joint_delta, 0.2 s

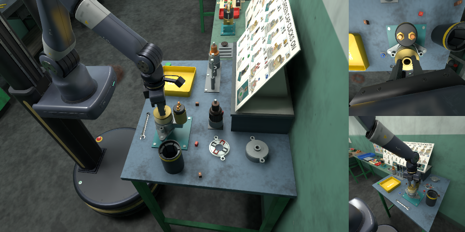R joints 15 34 95 -1 52 -31, 466 -114 145, -1 -1 -100, 27 -96 0, 27. Torso joints 529. Base. Camera 705 -663 793, -22 61 -76, 97 17 -14

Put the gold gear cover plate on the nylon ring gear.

R498505502498493503495 B500500500
